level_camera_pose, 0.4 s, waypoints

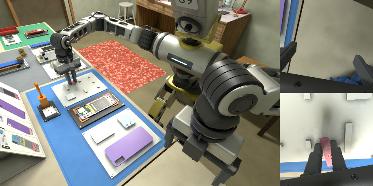R -317 511 650, 0 100 0, -65 0 -76, 17. L 126 346 171, 0 100 0, 73 0 -68, 110. Base. Camera 523, 3 66 75, 100 -4 0
R421628412500600500435500424017 L532587293500600500573500432110 B500500500

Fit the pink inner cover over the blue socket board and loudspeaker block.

R419628415500600500427500431016
